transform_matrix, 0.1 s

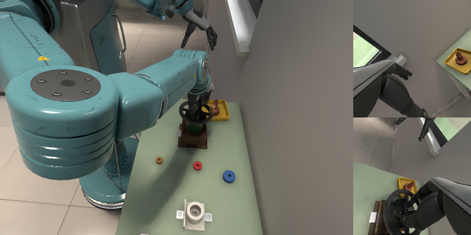R 426 -144 940, -6 -8 -99, 55 83 -10, 15, tips 16 25 124, 16 66 125, 6 45 62. L 422 164 985, 0 0 -100, -100 0 0, 96, tips 15 12 123, 21 -106 124, 4 -106 125. Base. Camera 386 -591 1387, -3 67 -74, 100 7 2
right matrix: -0.831 0.553 -0.060 0.426 0.556 0.827 -0.085 -0.144 0.002 -0.104 -0.995 0.940; gripper: 0.015; thumb: 0.016 0.025 0.124; index: 0.016 0.066 0.125; middle: 0.006 0.045 0.062
left matrix: 0.000 -1.000 0.000 0.422 -1.000 0.000 0.000 0.164 0.000 0.000 -1.000 0.985; gripper: 0.096; thumb: 0.015 0.012 0.123; index: 0.021 -0.106 0.124; middle: 0.004 -0.106 0.125
base: 0.000 0.000 0.000

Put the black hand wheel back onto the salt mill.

right matrix: -0.831 0.557 -0.016 0.425 0.557 0.830 -0.046 -0.145 -0.012 -0.047 -0.999 0.938; gripper: 0.000; thumb: 0.018 0.048 0.117; index: 0.019 0.044 0.118; middle: 0.006 0.044 0.063
